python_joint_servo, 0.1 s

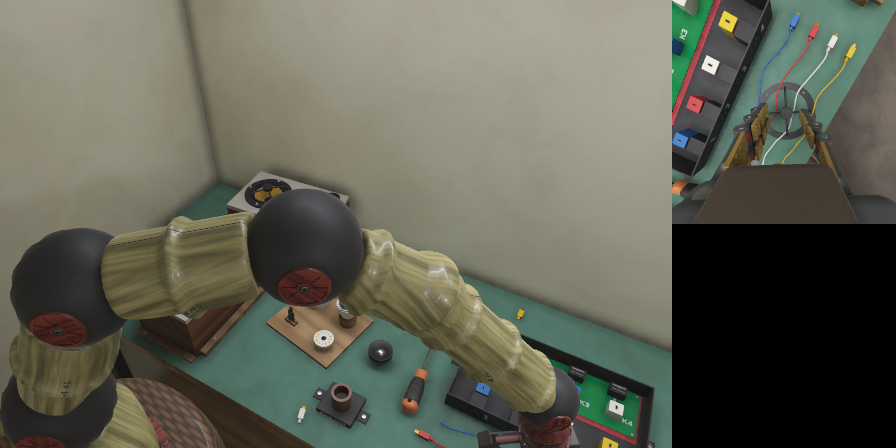R joints 51 23 45 70 -2 28 4, 454 -540 79, 13 -19 -97, -81 -59 1, 50. Torso joints 272. Base. Camera -30 -477 954, 61 45 -65, 59 -81 0
arm.servo_j([0.899, 0.408, 0.780, 1.227, -0.038, 0.489, 0.076])
arm.gripper.move(0.050)
torso.move(0.272)
base.move(0.000, 0.000, 0.000)

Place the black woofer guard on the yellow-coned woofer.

arm.servo_j([0.901, 0.410, 0.783, 1.228, -0.037, 0.482, 0.073])
